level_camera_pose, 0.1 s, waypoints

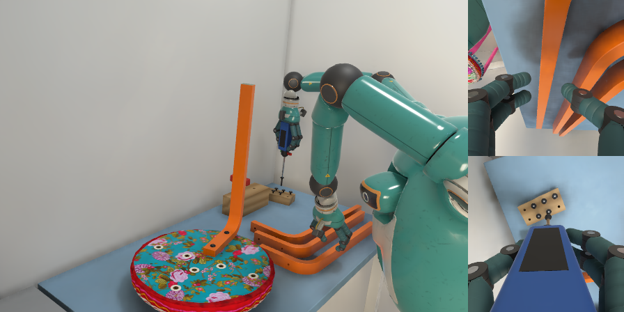R 221 433 1579, -2 100 3, 65 3 -76, 36, tips 0 -25 145, 12 28 146, -12 28 147. L 324 594 1147, 29 88 37, -78 0 62, 34, tips 0 26 145, 12 -25 147, -12 -25 147. Base. Camera 663, 2 30 95, 100 -7 0
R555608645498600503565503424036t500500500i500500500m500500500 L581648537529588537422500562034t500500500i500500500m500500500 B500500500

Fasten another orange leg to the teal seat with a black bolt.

R555608645498600503565503424021t500529487i500475491m500476492 L582655537529588537422500562034
